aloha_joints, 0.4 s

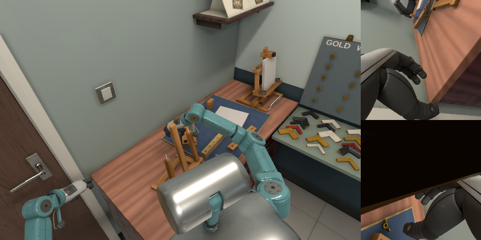R joints 90 38 -54 88 67 -72 -19, 680 -194 923, 30 -16 -94, 58 81 5, 47, tips 15 16 124, 24 78 125, 6 78 125. L joints 57 51 -17 97 86 -72 -58, 619 307 900, 48 -4 -88, -29 94 -20, 50, tips 15 -14 124, 24 -80 125, 6 -79 125. Torso joints 156. Base. Camera -52 170 1696, 68 -37 -64, -52 -85 -6
[1.004, 0.897, -0.288, 1.691, 1.495, -1.259, -1.009, 0.53, 0.015, -0.014, 0.124, 0.024, -0.080, 0.125, 0.006, -0.079, 0.125, 1.564, 0.664, -0.935, 1.533, 1.170, -1.255, -0.326, 0.49, 0.015, 0.016, 0.124, 0.024, 0.078, 0.125, 0.006, 0.078, 0.125, 0.156, 0.000, 0.000, 0.000]

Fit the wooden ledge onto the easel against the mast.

[0.999, 0.900, -0.286, 1.692, 1.492, -1.255, -1.005, 0.52, 0.015, -0.014, 0.124, 0.024, -0.080, 0.125, 0.006, -0.079, 0.125, 1.537, 0.663, -0.944, 1.291, 1.203, -1.160, -0.672, 0.49, 0.015, 0.016, 0.124, 0.024, 0.078, 0.125, 0.006, 0.078, 0.125, 0.156, 0.000, 0.000, 0.000]
